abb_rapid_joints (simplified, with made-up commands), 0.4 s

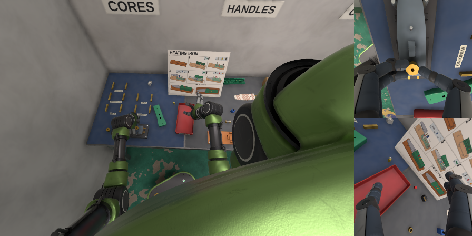R joints 28 -17 112 30 -78 18, 480 -351 151, 78 -25 -58, 19 -77 60, 126, tips 0 -75 146, 12 74 147, -12 74 147. L joints -22 9 77 14 -49 157, 539 17 50, -1 1 -100, 78 -62 -2, 17, tips 0 18 130, 12 -16 131, -12 -15 131. Torso joints 750. Base. Head -28 63. Camera 88 -31 945, 39 -21 -89, -48 -88 0
T_ROB_R: MoveAbsJ [28.2,-17.0,111.9,30.1,-78.4,17.7], v10, fine, tool0;
T_ROB_R: g_MoveTo 126.1;
T_ROB_R: Set_thumb [0.0,-74.9,145.6];
T_ROB_R: Set_index [11.5,73.7,146.7];
T_ROB_R: Set_middle [-11.5,73.7,146.7];
T_ROB_L: MoveAbsJ [-21.6,9.2,76.7,14.5,-48.9,157.1], v10, fine, tool0;
T_ROB_L: g_MoveTo 16.7;
T_ROB_L: Set_thumb [0.0,18.4,129.5];
T_ROB_L: Set_index [11.5,-15.5,130.8];
T_ROB_L: Set_middle [-11.5,-15.2,130.6];
Set_torso [750.3];
Set_base [0.0,0.0,0.0];
Set_head [-28.5,63.2];

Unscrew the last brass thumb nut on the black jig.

T_ROB_R: MoveAbsJ [28.1,-17.0,111.8,30.1,-78.4,17.7], v10, fine, tool0;
T_ROB_R: Set_thumb [0.0,-74.8,145.6];
T_ROB_R: Set_index [11.5,73.6,146.7];
T_ROB_R: Set_middle [-11.5,73.6,146.7];
T_ROB_L: MoveAbsJ [-17.8,12.9,71.8,34.3,-63.4,117.1], v200, fine, tool0;
T_ROB_L: g_MoveTo 27.0;
T_ROB_L: Set_thumb [0.0,23.1,129.5];
T_ROB_L: Set_index [11.5,-21.3,130.8];
T_ROB_L: Set_middle [-11.5,-20.9,130.6];
Set_base [-0.1,-0.1,0.0];
